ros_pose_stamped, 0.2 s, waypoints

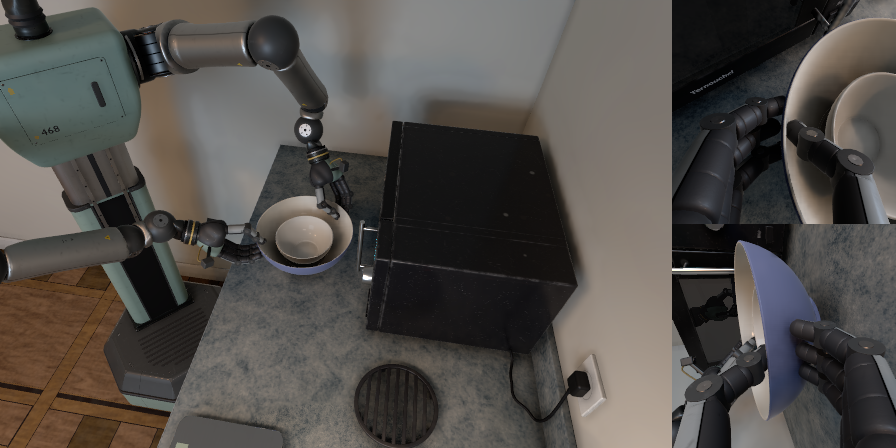R 447 247 117, 48 80 -36, -10 -36 -93, 16, tips 0 -16 144, 23 14 145, 0 18 147, -23 20 146. L 468 483 115, 66 -4 -75, 8 -99 13, 3, tips 0 10 144, 23 -5 146, 0 -11 147, -23 -1 143. Camera 1134 -33 964, -55 42 -73, 59 81 2
right_pose: {position: {x: 0.4473, y: 0.2468, z: 0.1167}, orientation: {x: -0.804, y: 0.182, z: -0.178, w: 0.538}}
right_gripper: {position: 0.0164}
right_thumb: {thumb_x: 0.0000, thumb_y: -0.0160, thumb_z: 0.1439}
right_index: {index_x: 0.0230, index_y: 0.0141, index_z: 0.1449}
right_middle: {middle_x: 0.0000, middle_y: 0.0180, middle_z: 0.1466}
right_ring: {ring_x: -0.0230, ring_y: 0.0197, ring_z: 0.1461}
left_pose: {position: {x: 0.4684, y: 0.4825, z: 0.1153}, orientation: {x: 0.933, y: 0.062, z: 0.350, w: 0.045}}
left_gripper: {position: 0.0029}
left_thumb: {thumb_x: 0.0000, thumb_y: 0.0099, thumb_z: 0.1441}
left_index: {index_x: 0.0230, index_y: -0.0047, index_z: 0.1456}
left_middle: {middle_x: 0.0000, middle_y: -0.0107, middle_z: 0.1469}
left_ring: {ring_x: -0.0230, ring_y: -0.0005, ring_z: 0.1433}

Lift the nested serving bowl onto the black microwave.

right_pose: {position: {x: 0.4417, y: 0.2423, z: 0.1393}, orientation: {x: -0.796, y: 0.182, z: -0.179, w: 0.549}}
right_gripper: {position: 0.0013}
right_thumb: {thumb_x: 0.0000, thumb_y: 0.0075, thumb_z: 0.1309}
right_index: {index_x: 0.0230, index_y: 0.0035, index_z: 0.1413}
right_middle: {middle_x: 0.0000, middle_y: 0.0005, middle_z: 0.1394}
right_ring: {ring_x: -0.0230, ring_y: 0.0056, ring_z: 0.1417}
left_pose: {position: {x: 0.4635, y: 0.4787, z: 0.1344}, orientation: {x: 0.933, y: 0.062, z: 0.352, w: 0.046}}
left_gripper: {position: 0.0000}
left_thumb: {thumb_x: 0.0000, thumb_y: -0.0150, thumb_z: 0.1293}
left_index: {index_x: 0.0230, index_y: 0.0070, index_z: 0.1397}
left_middle: {middle_x: 0.0000, middle_y: 0.0082, middle_z: 0.1380}
left_ring: {ring_x: -0.0230, ring_y: 0.0074, ring_z: 0.1392}
